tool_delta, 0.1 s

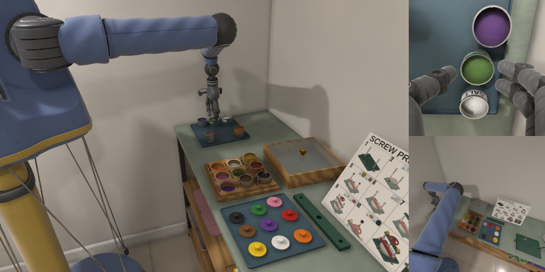R 13 678 1496, 0 100 0, -24 0 97, 57, tips 0 -41 177, 15 39 178, -15 39 178. Camera 749, -3 47 88, 100 6 0

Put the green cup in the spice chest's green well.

R500500517500500500501t500500500i500499500m500499500
